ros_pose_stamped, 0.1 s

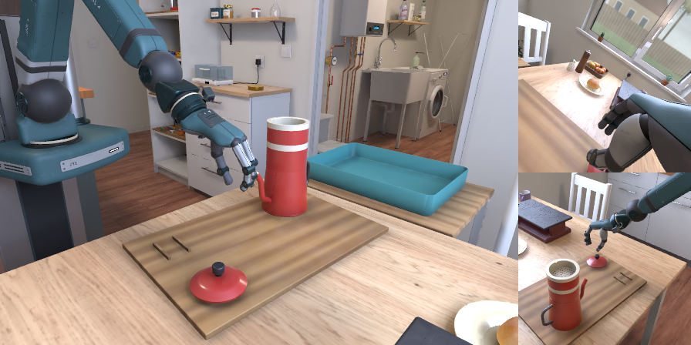R 623 -71 925, 21 11 -97, 92 -35 16, 36, tips 15 22 124, 22 72 125, 4 72 125. Camera 888 -608 1162, -36 87 -35, 92 39 2
pose: {position: {x: 0.6230, y: -0.0710, z: 0.9246}, orientation: {x: 0.814, y: 0.569, z: 0.120, w: 0.014}}
gripper: {position: 0.0358}
thumb: {thumb_x: 0.0150, thumb_y: 0.0215, thumb_z: 0.1240}
index: {index_x: 0.0215, index_y: 0.0723, index_z: 0.1253}
middle: {middle_x: 0.0045, middle_y: 0.0723, middle_z: 0.1249}

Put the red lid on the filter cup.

pose: {position: {x: 0.6253, y: -0.1016, z: 0.9028}, orientation: {x: 0.850, y: 0.504, z: 0.153, w: -0.010}}
thumb: {thumb_x: 0.0152, thumb_y: 0.0213, thumb_z: 0.1240}
middle: {middle_x: 0.0045, middle_y: 0.0724, middle_z: 0.1249}
